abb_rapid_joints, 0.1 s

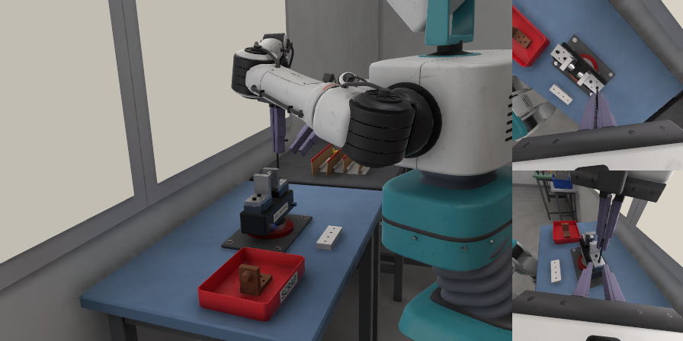R joints 67 44 -56 82 -63 74 -59, 531 -99 1050, 0 82 -58, 100 -1 0, 24. L joints 103 -3 -91 51 -79 97 131, 537 -28 1068, 1 1 -100, 97 -24 0, 4. Torso joints 392. Base. Camera -344 812 1355, 73 -63 -27, -66 -75 -6
T_ROB_R: MoveAbsJ [66.9,44.0,-56.5,82.4,-62.7,74.1,-59.2], vmax, fine, tool0;
T_ROB_R: g_MoveTo 23.7;
T_ROB_L: MoveAbsJ [103.0,-3.2,-90.6,51.4,-79.4,97.2,131.3], vmax, fine, tool0;
T_ROB_L: g_MoveTo 4.2;
Set_torso [392.0];
Set_base [0.0,0.0,0.0];

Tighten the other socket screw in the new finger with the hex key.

T_ROB_L: MoveAbsJ [102.6,-3.0,-90.8,51.9,-79.5,96.7,133.9], vmax, fine, tool0;
T_ROB_L: g_MoveTo 0.4;
